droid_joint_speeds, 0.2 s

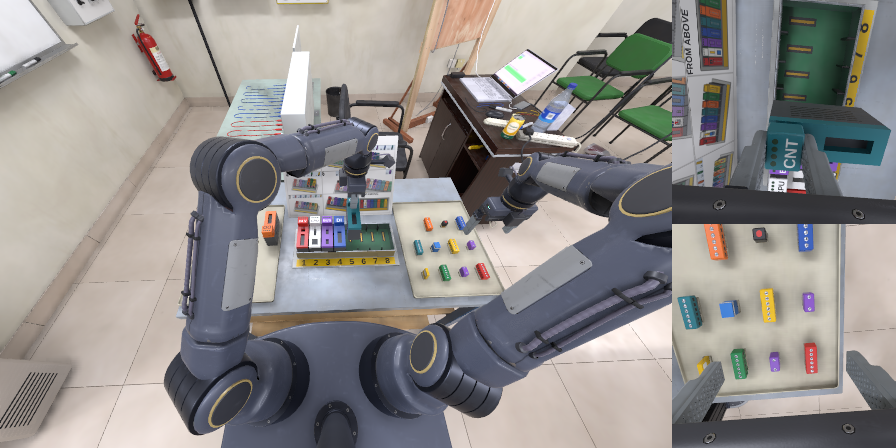R joints 24 18 -9 93 -16 59 -25, 400 -466 180, 0 0 -100, 0 -100 0, 110. L joints -35 54 0 66 -17 73 131, 511 -76 202, 1 0 -100, -100 1 -1, 29. Torso joints 526. Base. Head -2 54. Camera 46 -5 729, 58 -2 -81, -4 -100 0

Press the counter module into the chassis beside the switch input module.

[0.00, 0.00, 0.00, 0.00, 0.00, 0.00, 0.00, 0.00, 0.06, 0.08, -0.03, 0.20, 0.01, -0.31, 0.05, 1.00, 0.000, 0.000, 0.000, 0.00, 0.00, 0.00]
